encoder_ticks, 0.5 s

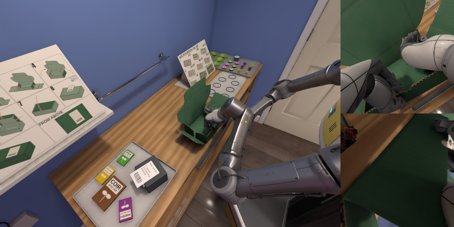R joints 30 33 -73 97 -44 -58 17, 639 -101 51, 85 -46 -26, 46 89 -3, 0, tips 16 37 133, 23 50 134, 5 50 134, -11 47 129. L joints 38 26 -62 117 19 -99 77, 529 32 52, -16 0 -99, -99 1 16, 4, tips 16 -34 135, 23 -54 134, 6 -55 135, -12 -56 130. Torso joints 710. Base. Camera 346 639 762, 46 -55 -69, -80 -60 -5
2392,2426,1223,3155,1545,1384,2241,0,16,37,133,23,50,134,5,50,134,-11,47,129,2483,2346,1338,3382,2265,924,2922,4,16,-34,135,23,-54,134,6,-55,135,-12,-56,130,710,0,0,2048

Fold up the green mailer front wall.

2384,2419,1220,3134,1497,1385,2266,0,20,73,115,20,33,124,5,39,128,-11,47,129,2485,2345,1339,3381,2264,923,2923,32,14,-23,134,24,-73,135,6,-74,135,-12,-73,131,710,0,0,2048
